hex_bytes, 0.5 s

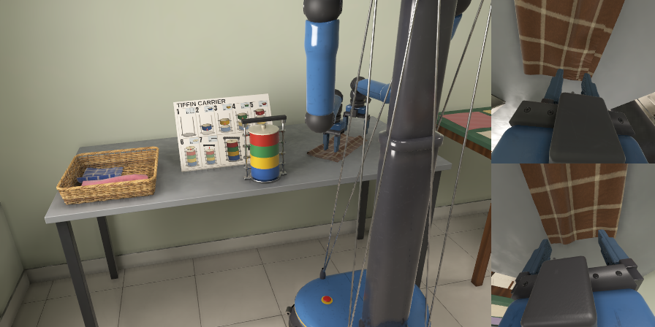R 506 668 1800, -1 100 0, -80 0 60, 93. L 348 668 1589, 1 100 0, 80 -1 -60, 38. Base. Camera 715, -2 42 91, 100 4 0

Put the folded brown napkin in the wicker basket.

8E163F7067DC86DC2B7008DD5E0700806820C39957800800800
